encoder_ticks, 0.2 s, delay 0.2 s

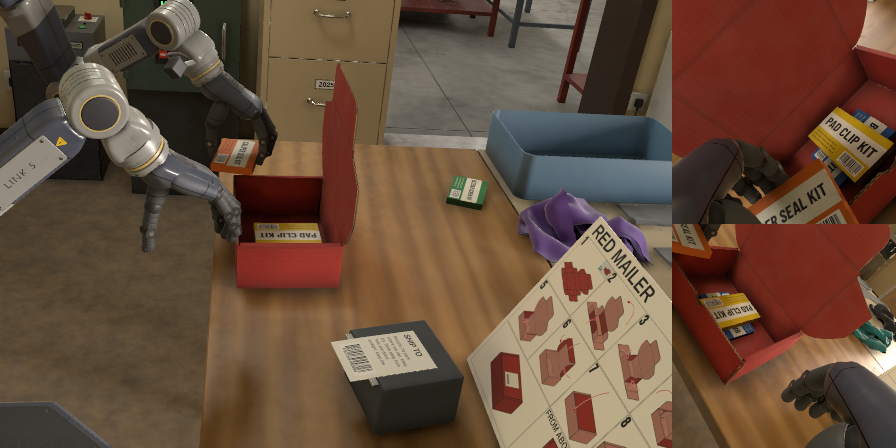R joints 76 29 -70 123 41 -91 -8, 411 -219 152, 0 0 -100, 91 42 0, 88, tips 15 -5 124, 21 98 126, 4 99 125, -13 99 122, -28 99 105. L joints 29 30 -56 108 13 -90 24, 485 94 129, -1 0 -100, -98 19 1, 65, tips 15 -6 124, 21 -86 125, 4 -86 125, -13 -87 121, -27 -83 109. Torso joints 607. Base. Camera 447 -1111 675, 16 86 -49, 99 -13 9
2915,2382,1249,3448,2519,1013,1960,88,15,-5,124,21,98,126,4,99,125,-13,99,122,-28,99,105,2378,2388,1415,3280,2192,1030,2319,65,15,-6,124,21,-86,125,4,-86,125,-13,-87,121,-27,-83,109,607,0,0,2048

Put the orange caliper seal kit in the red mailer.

2918,2378,1246,3448,2518,1014,1957,88,15,-5,124,21,98,126,4,99,125,-13,99,122,-28,99,105,2141,2511,1430,3075,2121,1050,2579,50,16,-29,122,21,-73,125,4,-80,124,-12,-83,121,-27,-83,109,608,0,0,2048
